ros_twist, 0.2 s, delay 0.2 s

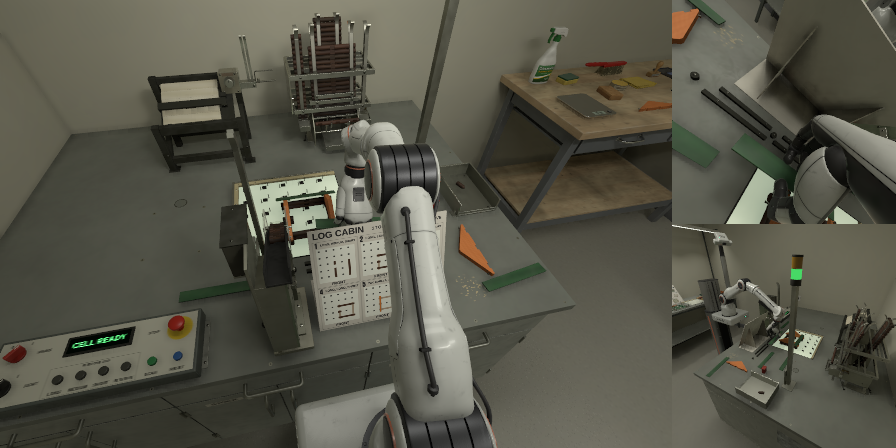R 696 -56 885, 31 13 -94, -95 6 -30, 15, tips 24 40 155, 25 90 157, 9 62 94, -14 59 84, -30 57 76. Base. Head -12 47. Camera 21 140 1642, 67 -14 -73, -21 -98 0

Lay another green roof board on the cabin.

twist: {linear: {x: 0.069, y: 0.203, z: 0.005}, angular: {x: -0.04, y: -0.24, z: 0.06}}
gripper: {position: 0.000}
thumb: {thumb_x: 0.000, thumb_y: 0.000, thumb_z: 0.000}
index: {index_x: 0.000, index_y: 0.000, index_z: 0.000}
middle: {middle_x: 0.000, middle_y: 0.000, middle_z: 0.000}
ring: {ring_x: 0.000, ring_y: 0.000, ring_z: 0.000}
little: {little_x: 0.000, little_y: 0.000, little_z: 0.000}
cmd_vel: {linear: {x: 0.000, y: 0.000}, angular: {z: 0.00}}
head: {pan: 0.00, tilt: 0.00}
